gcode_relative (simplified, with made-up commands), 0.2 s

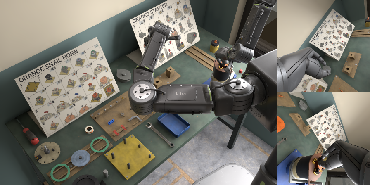R 387 -37 190, 14 -34 -93, 98 19 8, 0, tips 13 30 105, 13 48 106, 6 38 53, -8 34 48, -18 34 43. L 533 240 272, 0 0 -100, -97 26 0, 8, tips 13 -25 105, 13 -54 105, 6 -37 62, -8 -33 56, -18 -33 50. Base. Camera -352 811 1164, 59 -32 -74, -49 -87 -1

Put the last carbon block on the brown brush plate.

T1 G91 G1 X-0.5 Y-0.7 Z-2.5 A0.5 B-2.2 C0.1 S0.0
T2 G91 G1 X0.0 Y0.0 Z0.0 A0.0 B0.0 C0.0 S7.4
